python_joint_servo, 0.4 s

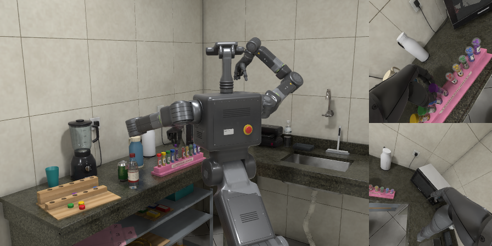R joints 126 64 -72 102 -88 106 -142, 392 -330 539, 0 0 -100, 100 0 0, 96, tips 15 -12 123, 21 106 124, 4 106 125, -13 107 122, -28 104 102. L joints 70 28 -80 108 36 -91 82, 483 61 151, 0 0 -100, -100 -10 0, 20, tips 14 -29 124, 24 -64 125, 6 -63 124, -10 -43 56, -22 -42 51. Torso joints 330. Base. Camera -1383 804 681, 90 -39 -19, -40 -92 -1
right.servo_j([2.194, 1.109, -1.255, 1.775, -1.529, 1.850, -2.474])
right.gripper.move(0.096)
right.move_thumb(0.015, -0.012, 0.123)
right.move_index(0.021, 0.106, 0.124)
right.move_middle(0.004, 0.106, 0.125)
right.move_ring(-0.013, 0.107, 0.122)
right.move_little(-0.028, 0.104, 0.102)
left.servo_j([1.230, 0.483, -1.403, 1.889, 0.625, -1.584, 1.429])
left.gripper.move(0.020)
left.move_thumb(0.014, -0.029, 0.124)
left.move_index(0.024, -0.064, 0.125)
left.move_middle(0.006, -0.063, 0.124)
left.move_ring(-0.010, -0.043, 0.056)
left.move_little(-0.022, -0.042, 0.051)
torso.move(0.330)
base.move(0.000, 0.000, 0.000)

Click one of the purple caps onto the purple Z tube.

left.servo_j([1.194, 0.483, -1.424, 1.872, 0.578, -1.551, 1.439])
left.gripper.move(0.005)
left.move_thumb(0.016, -0.039, 0.122)
left.move_index(0.022, -0.056, 0.123)
left.move_middle(0.006, -0.061, 0.124)
left.move_little(-0.021, -0.041, 0.051)
